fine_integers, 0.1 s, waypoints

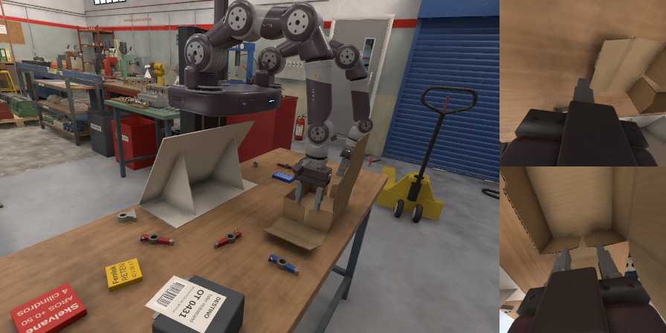R 436 -121 84, 0 0 -100, 100 7 0, 50. L 403 285 53, -16 -21 -96, 6 -98 20, 0. Base. Camera 699 -810 463, -54 76 -36, 80 60 7
43622,-12083,8357,-21410,-22985,75,4998,40325,28481,5259,29229,662,-2469,0,0,0,0

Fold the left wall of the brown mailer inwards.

43568,-12115,7675,-21430,-22927,81,5049,40376,27585,2975,28509,531,-2275,0,54,46,3
